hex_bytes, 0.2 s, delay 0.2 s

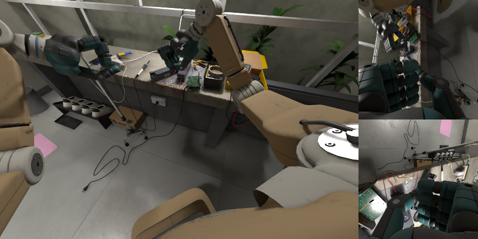R -35 306 601, -51 83 24, -74 -56 36, 0, tips 0 0 180, 43 9 145, 14 9 145, -14 9 145, -43 9 145. L -260 241 454, 72 54 44, -21 77 -60, 0, tips 0 0 180, 43 -9 145, 14 -9 145, -14 -9 145, -43 -9 145. Camera 411, 0 78 63, 100 0 0

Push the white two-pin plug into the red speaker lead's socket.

8047FA805800800800FFF8008008008008008008008008008008008008008008007FF808802800800800FFF800800800800800800800800800800800800800800800
